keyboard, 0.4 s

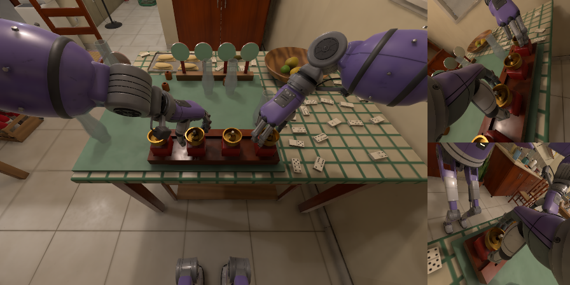R 162 365 276, -1 100 0, -84 -1 -54, 65, tips 15 7 125, 24 86 125, 7 86 125, -10 40 66. L -57 366 278, -1 100 0, -74 -1 -68, 65, tips 15 -7 124, 23 -87 125, 6 -87 125, -10 -40 66. Base. Head 0 56. Camera 483, 0 82 57, 100 0 0

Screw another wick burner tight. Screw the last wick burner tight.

R> s2 q42 x1 L> a1 r1 q42 x1
